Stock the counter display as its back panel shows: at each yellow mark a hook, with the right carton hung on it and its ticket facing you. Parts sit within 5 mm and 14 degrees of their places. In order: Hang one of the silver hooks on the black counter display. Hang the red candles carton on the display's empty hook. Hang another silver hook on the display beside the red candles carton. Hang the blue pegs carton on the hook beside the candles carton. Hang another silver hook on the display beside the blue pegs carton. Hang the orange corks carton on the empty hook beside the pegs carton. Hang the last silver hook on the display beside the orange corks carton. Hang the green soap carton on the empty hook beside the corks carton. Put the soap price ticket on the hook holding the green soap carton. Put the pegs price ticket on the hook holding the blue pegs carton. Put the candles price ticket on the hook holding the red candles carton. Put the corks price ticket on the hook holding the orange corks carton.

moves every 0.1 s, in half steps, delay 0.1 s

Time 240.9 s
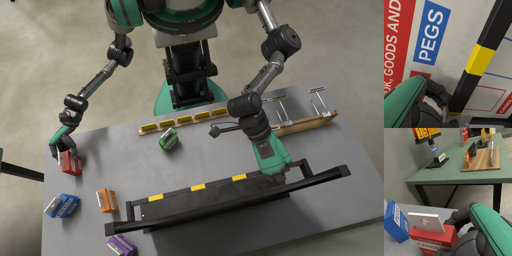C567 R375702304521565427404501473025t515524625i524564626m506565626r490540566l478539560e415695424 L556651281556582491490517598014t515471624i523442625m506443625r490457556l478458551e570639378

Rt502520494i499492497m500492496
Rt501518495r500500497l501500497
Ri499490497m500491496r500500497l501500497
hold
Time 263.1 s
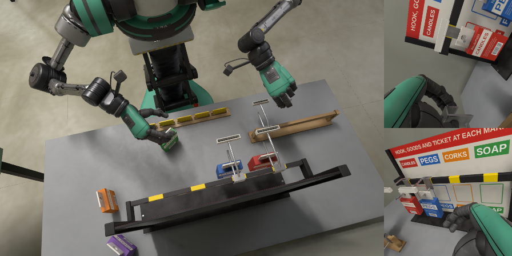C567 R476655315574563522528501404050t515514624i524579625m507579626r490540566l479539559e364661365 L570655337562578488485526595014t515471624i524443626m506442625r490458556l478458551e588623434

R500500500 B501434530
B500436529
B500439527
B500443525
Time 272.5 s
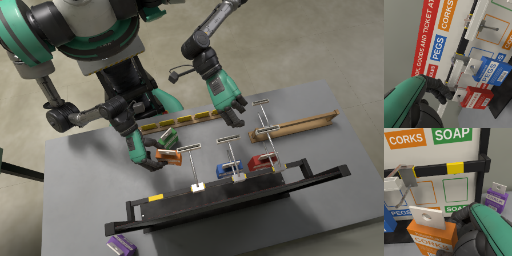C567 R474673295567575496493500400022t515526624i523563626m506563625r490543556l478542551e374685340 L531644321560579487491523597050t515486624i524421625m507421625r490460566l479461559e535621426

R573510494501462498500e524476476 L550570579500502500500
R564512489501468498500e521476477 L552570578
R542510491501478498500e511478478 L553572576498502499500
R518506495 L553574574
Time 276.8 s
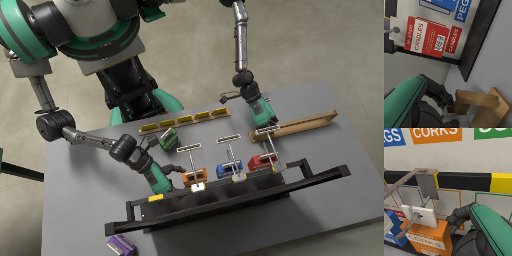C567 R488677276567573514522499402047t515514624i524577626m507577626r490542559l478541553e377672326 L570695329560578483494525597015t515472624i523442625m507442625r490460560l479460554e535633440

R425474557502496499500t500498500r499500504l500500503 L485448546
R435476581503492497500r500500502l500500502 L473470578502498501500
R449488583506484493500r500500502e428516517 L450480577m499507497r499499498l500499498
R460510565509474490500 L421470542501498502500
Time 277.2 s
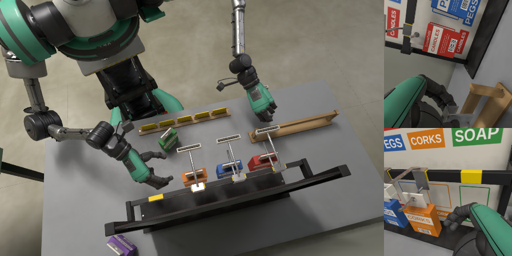C567 R473672289568572517525499403058t515510624i524583626m507583626r490541564l478540558e363676328 L566686340561578484494525597014t516472625i524442625m507443625r491459558l479459553e533629451

R468528545510468486500r500500502l500500501 L402460499
R473536530511464482500 L399456468504498501500
R476538526511464482500 L400456456
R478536525511464482500l501499501 L403454453e516498432
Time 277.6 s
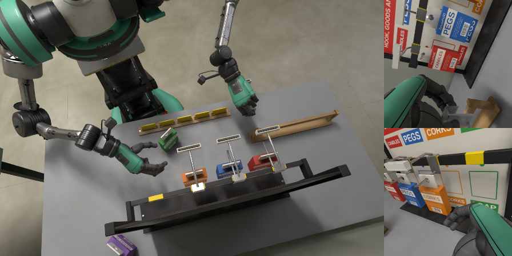C567 R467677298568564536545502411058t515510624i524583626m507583626r490541566l478540559e350678332 L547678340560578485493524597014t516472625i524442625m506443625r490458556l478458551e532628454

R478536527511466482500r500499500 L403452453502498501500e516492423
R478536527511466482500 L403452453t499481494r500499500e513490414
R479534523511468484500 L404454451e507494406
R484526520508472486500 L404454451502500501500e500490400
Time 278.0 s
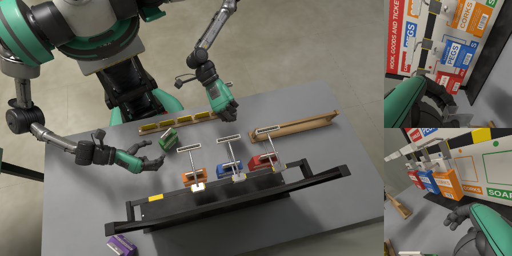C567 R462685305564552557566502425058t515510624i524583626m507583626r490540566l479539560e343678335 L528668330560579486492523597014t515472625i524442625m506443625r490458556l478458551e535627439

R489518516505480489500 L403454453e492486393
L405454454502498501500e484482391
L406454452502498501500e476480391
R499500502 L404454451e467478392
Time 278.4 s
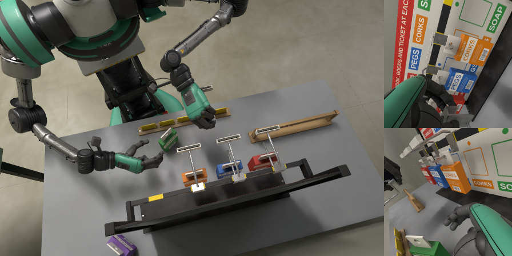C567 R460688307560547565574499433058t515510624i524583626m507583626r490540566l479539560e343680337 L508659321560579488491522597014t515472624i524442625m506443625r490457556l478458551e534625418

L403452453502500501500e456478393
L403452453m500506498e447478397
L403452453502498501500e441474403
L406454452e433472409
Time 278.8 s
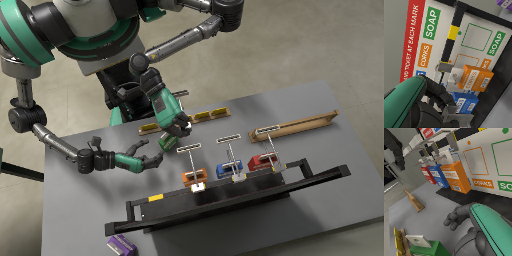C567 R460688307560547565574500433058t515510624i524583626m507583626r490540566l479539560e343680337 L489650311560579489491520597014t515472624i524442625m506443625r490457556l478458551e526620397

L410456445e427474416
L417462434502500501500e421478423
L434468418e418484430
L456478402502500501500e419486441
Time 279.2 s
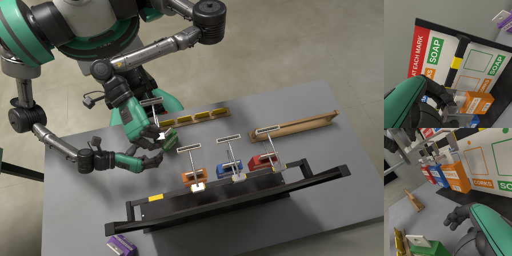C567 R460688307560547565574500433058t515510624i524583626m507583626r490540566l479539560e343680337 L470641297560580491489519598014t515472624i524442625m506442625r490457556l478458551e507614376

R500500500 L482492391e427496451
L506500387500500500500e433504459
L520508395e442510469
L522510411498500499500e448508477
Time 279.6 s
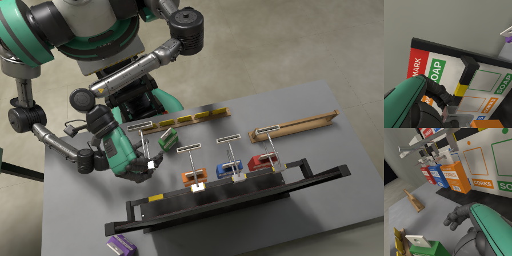C567 R460688307560547565574500433058t515510624i524583626m507583626r490540566l479539560e343680337 L468641278559580493488517598014t515472624i524442625m506442625r490457556l478458551e495614369

L518506439
L510502472
L506500493
hold
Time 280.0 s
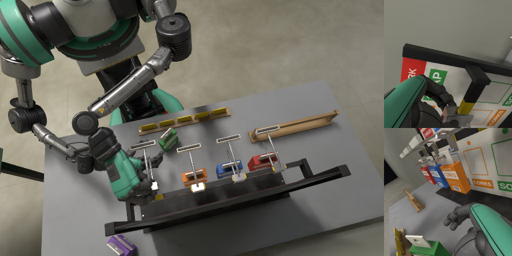C567 R460688307560547565574500433058t515510624i524583626m507583626r490540566l479539560e343680337 L470642267559580493488517598014t515472624i524442625m506442625r490457556l478458551e487615365

hold
hold
hold
R511522514t500505500i500496500m500495500 L503504484
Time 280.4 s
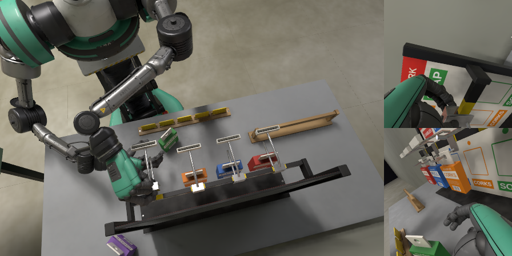C567 R460688307560547565574500433058t515510624i524583626m507583626r490540566l479539560e343680337 L470642267559580493488518598014t515472624i524442625m506442625r490457556l478458551e487615365

R521544527502500501500 L506510471
R531556536t500505500i500496500m500494500 L506520471498500501500
R533548537t500504500i500495500m500494500 L504522480
R534538539t500504500i500494500m500494500 L501526490
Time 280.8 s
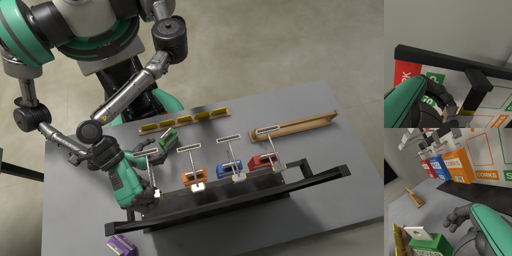C567 R466697313559546566574500433047t515516624i524579626m507577626r490540566l479539560e346683340 L471645262559580492488518598014t515472624i524442625m506442625r490457556l478458551e483617363

R529526536t500504500i500494500m500494500 L501526498
R517514520t500504500i500494500m500494500 L500526500t502482494
Rt500504500i500493500m500494500 L500524500
R500500500t500504500i500493500m500494500 L500518500
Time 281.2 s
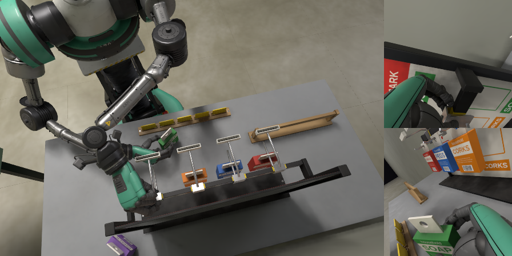C567 R470701318560546566574500433036t515520624i524572626m507570626r490540566l479539560e348685342 L471650261559580492488519598014t514472624i524443625m506442625r490457556l478458551e484619363

R500498500t500504500i500493500m500494500
Rt500504500i500493500m500494500
Rt500505500i500493499m500494499
Rt500501500i500497499m500498499
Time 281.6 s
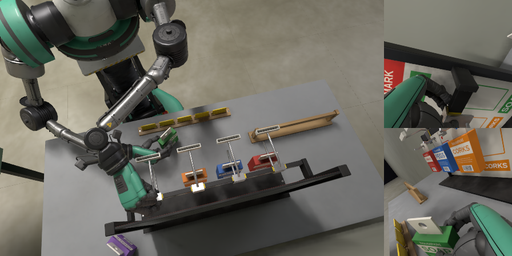C567 R470701318560547565574500433025t515523625i524564626m507564626r490540566l479539560e349685342 L471651261559580492488519598014t514471624i524442625m506442625r490457556l478458551e484620363

Rt500508498i499496498m499497498r500500499l500500499
Rt501515496i499494498m499494497r500500497l500500497
Rt502520495i498492498m499492497l501500497
Rr500500497 L500500500
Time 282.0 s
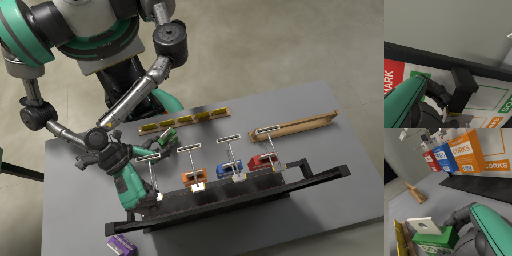C567 R470701318560547565574500433023t515525624i524563625m506563625r490540564l479539558e349685342 L471651261559580492488519598014t514471624i524442625m506442625r490457556l478458551e484620363

Ri498490498m500491497r500500497l501501497
Rt501517496i499490497r500500497
R501484498r500500497 L500502500t501491498i499504499m500504499
R497456495499502502500r500500497l500500498 Lt500499500i500501500m500501500
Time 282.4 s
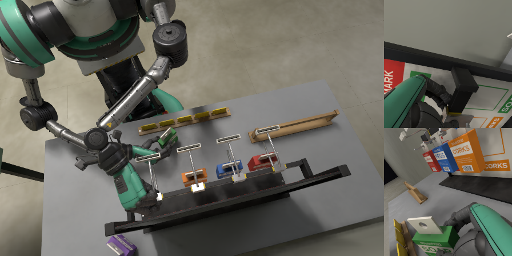C567 R470701318560547565574500433022t515525624i524562626m506563626r490540561l479540554e348685342 L471651261559580492488519598014t514471624i524442625m506442625r490457556l478458551e484620363

R495434480500512500500 L500504500t500501500i500499500m500499500
R488434461500524500500 Lt500501500i500498500m500498500
R486444448500532500500t502518495r500501498l500501498 L498500499t500502500i500498500m500498500
R483452443500536500500 L496492501t500502500i500497500m500497500
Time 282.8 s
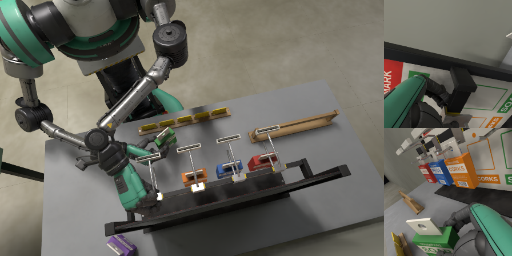C567 R469689312566547558566500425022t514525624i524562626m507562626r491540559l479540553e346683339 L471652261559580492488519598018t514474624i524441625m507440626r490457556l478458551e484621363

R483458443500538500500 L486478506t501508500i500489500m500489500r500501502l500501501
R483458443500538500500r499501499l500501499 L471458512i500488500m500488500r500502506l501502505
R485458444500538500500 L460440530t501504500l500501504e496462501
R485458444500538500500 L458430552t500499500r500501503l500501503e516460511
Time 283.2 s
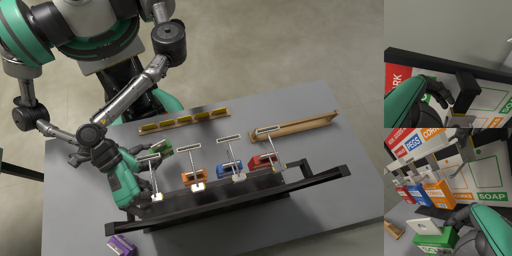C567 R466681299579547539544500410022t514525624i524562626m507562626r490541557l479541551e344682340 L468647263559580492488519598036t515481624i524430625m507430626r490459560l478460554e483619363

R488462449500534500500t503518495r500502499 L486430571501500502500t500498500r500500502l500500502e546464522
R490468455498528499500 L527436579502500509500r500500502e574476532
R494478469498520499500 L567444578502498513500e596482549
R498490487500510500500 L589454574503496518500r500500502l500500502e596488555
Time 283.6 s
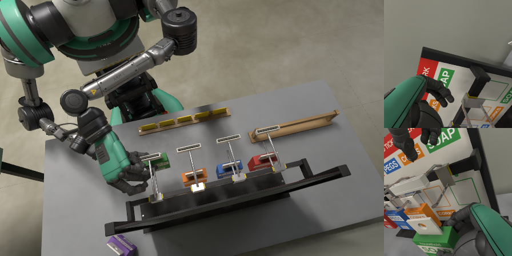C567 R463673288586547519522500402022t515525624i524562626m507562626r490543556l478542551e347685341 L469632279555583491488518598037t515479624i524428625m507427626r490460563l478460557e496611369

R501496498 L593468575505498518500r500500502
L589486582505498520500r500500502
L577512591505498520500l501500501
L564536594503498520500r500500501
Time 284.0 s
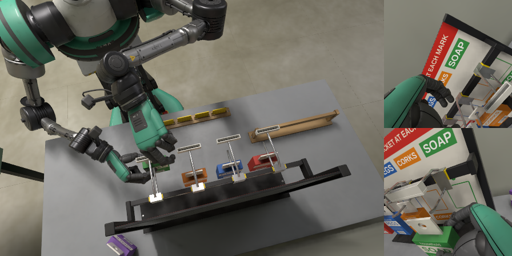C567 R463673288586547518521500402022t515525624i524562626m507562626r490543556l478542551e348685341 L486629295544590493485515598037t515479624i524428625m507427626r490460565l478460559e515614384

L550556594503498518500e574540588
L540570593503498518500l500501501e562538589
L533576593505498518500
L529578592505498518500
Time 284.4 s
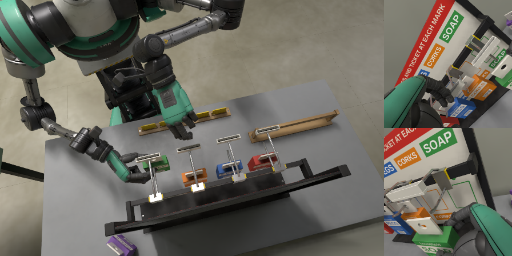C567 R463673288586547518521500402022t515525624i524562626m507562626r490543556l478542551e348685341 L494642313533594495483511598037t515479624i524428625m507427626r490460566l479461560e529622402

L529576592504498516500
L530578590504498516500
L530578590503498518500
L528576589503498518500
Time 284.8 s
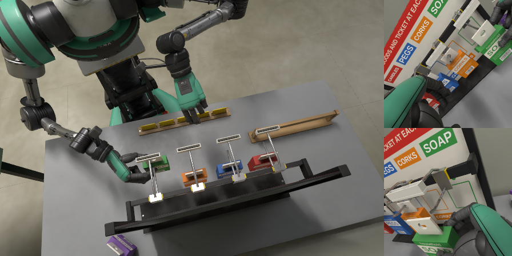C567 R463673288586547518521500402022t515525624i524562626m507562626r490543556l478542551e348685341 L499658331522597497480508598037t515479624i524428625m507427626r490460566l478461560e535629424

L527578587503498518500
L526584583503498518500
L523592571503500518500
L521602558503500518500
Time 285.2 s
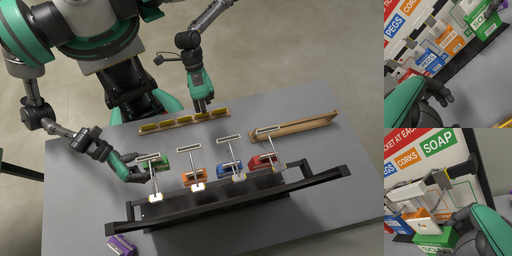C567 R463673288586547518521500402022t515525624i524562626m507562626r490543556l478542551e348685341 L504673346512599498479504598037t515479624i524428625m507427626r490460566l478461560e535630444

L514602539504498516500
L508592521502498513500
L504564509501500511500
L501530502
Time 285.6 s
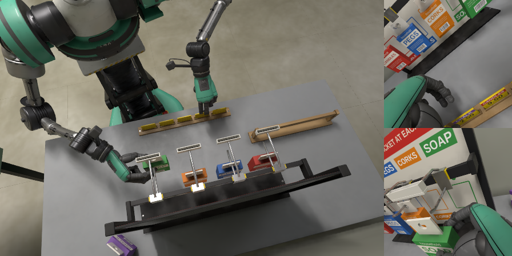C567 R463673288586547518521500402022t515525624i524562626m507562626r490543556l478542551e348685341 L506694353500600500478500598037t515479624i524428625m507427626r490460566l478461560e532630456

L499506502
hold
hold
L524498505
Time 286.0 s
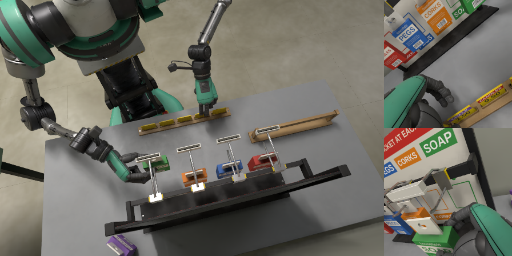C567 R463673288586547518521500402022t515525624i524562626m507562626r490543556l478542551e348685341 L506694354500600500478500598037t515479624i524428625m507427626r490460566l478461560e532630456

L547498510
L569500514
L574500517
L568500516
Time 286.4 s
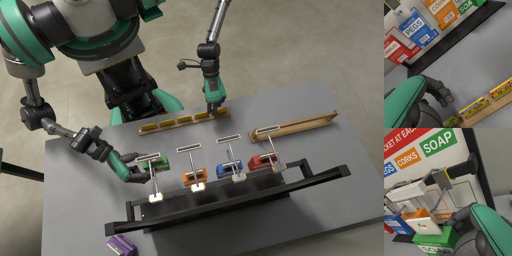C567 R463673288586547518521500402022t515525624i524562626m507562626r490543556l478542551e348685341 L518695356500600500478500598037t515479624i524428625m507427626r490460566l478461560e530627461

L552498513
L529498506
hold
hold
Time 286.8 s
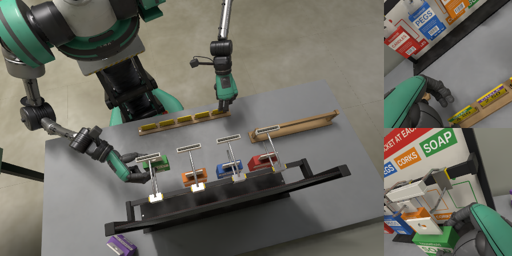C567 R463673288586547518521500402022t515525624i524562626m507562626r490543556l478542551e348685342 L525694358499600500478500598037t515479624i524428625m507427626r490460566l478461560e529626464

hold
R501498482503502497500 L506516495t500495500i500506500m500506499
R504500464506502495500 L512530489499500498500
R505502456505500497500 L512540489t500495500i500506500m500506500
R506502458 L509538492t500496500i500506500m500505500
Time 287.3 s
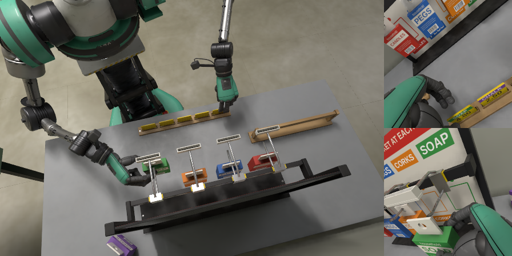C567 R464673283587545519520502402022t515525624i524562626m507562626r490543556l478542551e350684339 L526698356501600500478500598027t515475624i524433626m507432625r490460566l478461560e530627461

R508500459 L505538497t500496500i500506500m500505500
R508500459 L502532501t500496500i500506500m500505500
R507504460 L500520500t500496500i500506500m500505500
R506506466 Lt500496500i500506500m500505500
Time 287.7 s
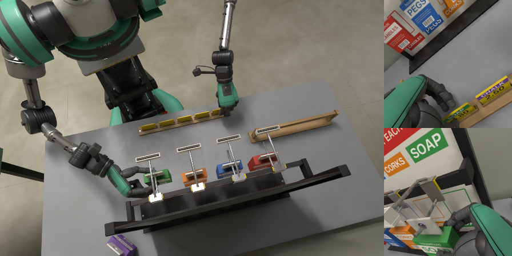C567 R465673276587545520521503402022t515525624i524562626m507562626r490543556l478542551e352682336 L527705355500600500478500598018t515471624i524439626m507438625r490460566l478461560e530629460

R504504480 Lt500495500i500506500m500505500
Lt500495500i500506500m500505500
R500500500500502500500 L499498502t500495500i500506500m500505500
Lt500495500m500505500
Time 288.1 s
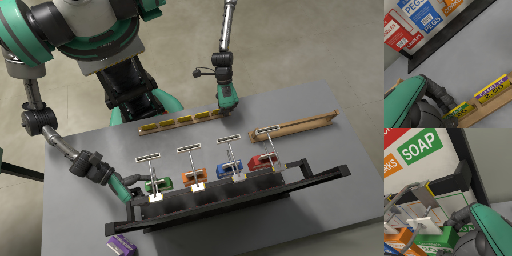C567 R466674271587545520521502402022t515525624i524562626m507562626r490543556l478542551e354681334 L527706355501600500478500598006t515466624i524446626m507444625r490460566l478461560e530630459

Lt500498500i499503499m500502500
Lt500493498i498505498m499502499r500500499l501500499
Lt501487495i497508497m499505497r500500497l501500497
Rt501509498i499495499m500496499 Lt502482493i497509496m499507496
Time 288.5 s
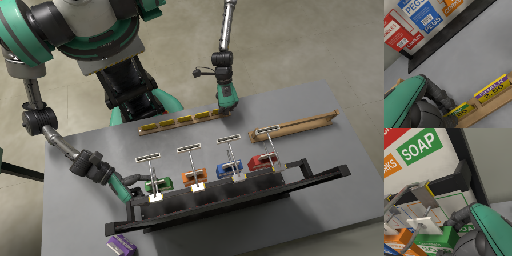C567 R466674271587545519520502402022t515525624i524562626m507562626r490543556l478542551e354681334 L527706355501600500478500598001t515463625i524448626m506447625r490460566l479461559e530629459

R499502502t499500500i500499500m500499500 L500498500i497510496r500500497l501500497
Rt500499500i500501500m500501500 L500484500t502483494i498511496m500508496r500500497l501499497
Rt500499500i500502500m500502500 L499460498i498511496
Rt500499500i500502500m500502500 L489436486r500500497l500500498
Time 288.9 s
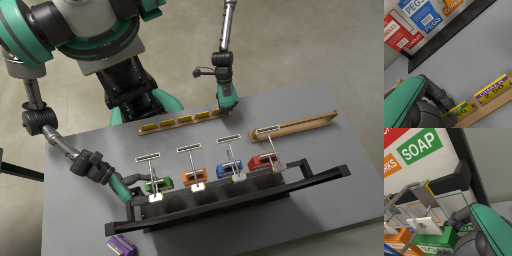C567 R466675271587545519520502402026t515522625i524563626m507564626r490543556l478542551e354681334 L527704355501600500478501598000t515462624i524449626m507448625r490460562l479461555e530629460

Rt500498500i500503500m500503500 L474418469r500500497l500500498
R484498497t500492499i500511499m500510499r500500503l500499503 L460410453
R460494493t500489499i500515499m500514499r500499504 L454406445e517506449
R435490494t500493500r500498507l501498506 L450406442r500499498l500499498
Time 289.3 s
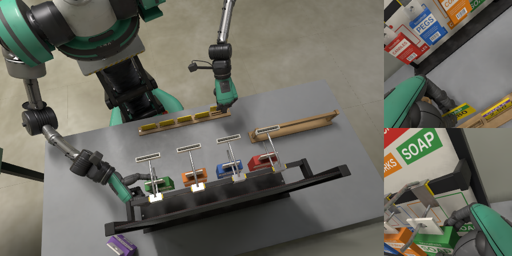C567 R464674271587545519520503402037t515518624i524570626m507571626r490543557l478541552e352681335 L522688349501600500478501598000t515463624i525450626m507448625r490460559l479460553e532629455

R424484505t500498500i500506500l500499503 L451404440
R425478528r500501503 L448408441
R438474557t500501500r500500502l500500502 L450406442r499499499l500499499
R452472571r500500502 L448408441
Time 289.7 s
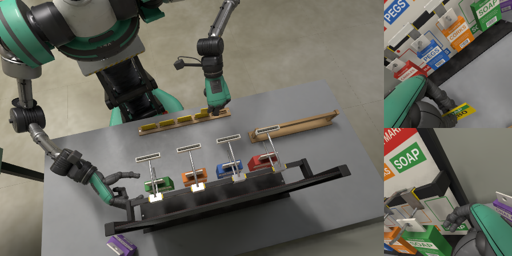C567 R450671274587545518520502402051t515514624i524580625m507579625r490542563l478540556e338679339 L511669337501600500478500598000t515463624i525450626m507448625r490459557l479460551e535630439

R464476567 L449408439
R476482545r500499501l500500502 L446414436r500498499l500499500
R489492522502498499500r500499501 L443420431e485472396
L438428426e475466393
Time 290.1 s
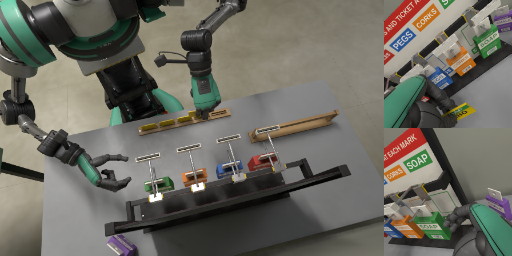C567 R443667285587545518519502402051t515514624i524580625m507579625r490541565l478540558e331679344 L502653326501600500478500598000t515462624i525450626m507448625r490458556l478459551e535628424

L434436420500500500500e465464392
L430448419
L427454416
L427460414
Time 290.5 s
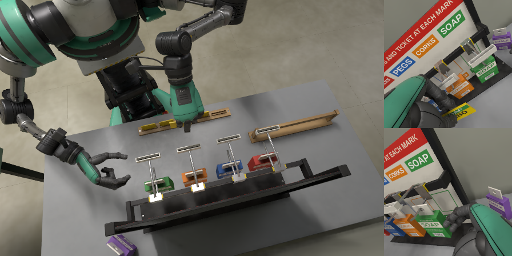C567 R443667285587544519520503402050t515514624i524580625m507579625r490540566l478540559e330678344 L489639311500600501479500598000t515462624i525450626m507448625r490457556l478458551e528621401

L425462414
L432466420
L441470433e433468437
L460478453t503482493e453476461
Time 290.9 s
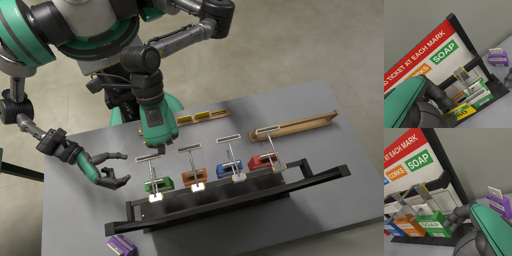C567 R443667285587544519520503402050t515514624i524580625m507579625r490540566l478540559e330678344 L473631292500600501479499598000t515462624i525450626m507448625r490457556l478458551e511614380

L481488478
hold
hold
hold
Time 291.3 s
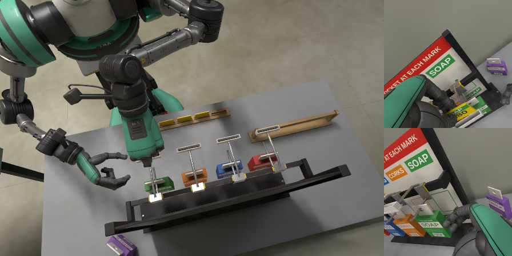C567 R443667285587544520520503402050t515514624i524580625m507579625r490540566l478540559e330679344 L469629287500600500478500598000t515462624i525450626m507448625r490457556l478458551e508612377

L501504502498496501500
L501508504496492501500
L501510504496488499500
L501510504496490499500
